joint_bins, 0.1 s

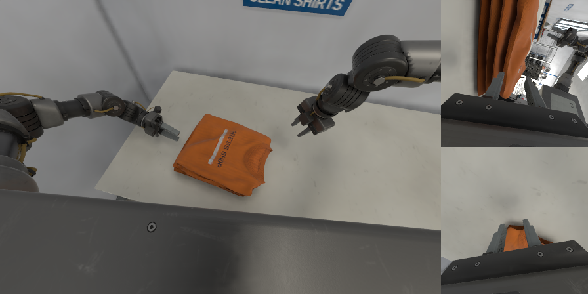R joints 103 43 -109 120 -68 -6 49, 493 -255 172, 18 10 -98, -87 -45 -21, 36. L joints 70 51 -102 84 -33 59 -60, 463 222 108, -27 -91 -31, -8 -30 95, 44. Torso joints 763. Base. Head 5 60. Camera 117 6 642, 50 4 -87, 9 -100 0

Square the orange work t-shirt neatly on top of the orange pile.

128 128 128 128 128 128 128 84 130 123 127 120 127 131 127 101 128 128 128 128 128 128
